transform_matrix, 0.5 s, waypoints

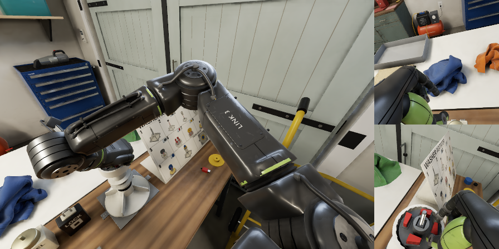R 476 -59 1035, 36 8 -93, 22 -97 0, 9, tips 15 29 124, 15 60 125, 7 45 62, -10 42 56, -22 41 51. L 503 248 1062, 20 -28 -94, -82 -57 -1, 18, tips 15 -23 124, 15 -70 126, 6 -43 74, -10 -41 66, -22 -39 60. Base. Head -37 35. Camera 93 -51 1401, 65 -49 -58, -60 -80 0
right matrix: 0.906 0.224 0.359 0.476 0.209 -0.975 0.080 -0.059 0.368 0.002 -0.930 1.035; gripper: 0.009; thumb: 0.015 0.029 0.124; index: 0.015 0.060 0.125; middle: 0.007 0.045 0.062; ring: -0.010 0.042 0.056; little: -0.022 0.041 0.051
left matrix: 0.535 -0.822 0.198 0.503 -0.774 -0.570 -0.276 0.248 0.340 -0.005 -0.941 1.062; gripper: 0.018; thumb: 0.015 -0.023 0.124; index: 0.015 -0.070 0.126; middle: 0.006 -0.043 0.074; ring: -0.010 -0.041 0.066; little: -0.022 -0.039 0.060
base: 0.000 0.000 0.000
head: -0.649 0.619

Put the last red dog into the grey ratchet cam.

right matrix: 0.906 0.224 0.360 0.476 0.209 -0.975 0.080 -0.060 0.368 0.002 -0.930 1.030; gripper: 0.000; thumb: 0.016 0.043 0.120; index: 0.018 0.047 0.121
left matrix: 0.535 -0.822 0.198 0.503 -0.774 -0.570 -0.276 0.248 0.339 -0.005 -0.941 1.062; gripper: 0.019; little: -0.021 -0.039 0.060
